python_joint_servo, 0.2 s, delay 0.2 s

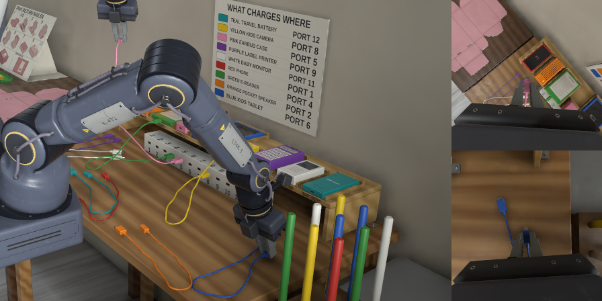R joints 62 42 32 102 -60 21 2, 462 -450 21, 37 3 -93, 7 -100 0, 13. L joints -10 26 -16 70 -29 68 46, 580 350 342, 27 26 -93, 70 -71 0, 13. Torso joints 539. Base. Camera -403 -1260 696, 62 70 -35, 76 -65 5
right.servo_j([1.087, 0.734, 0.552, 1.775, -1.046, 0.366, 0.040])
right.gripper.move(0.013)
left.servo_j([-0.182, 0.461, -0.275, 1.214, -0.504, 1.180, 0.804])
left.gripper.move(0.013)
torso.move(0.539)
base.move(0.000, 0.000, 0.000)

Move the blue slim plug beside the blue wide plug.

right.servo_j([1.192, 0.796, 0.692, 1.724, -0.991, 0.461, -0.239])
right.gripper.move(0.000)
left.gripper.move(0.000)
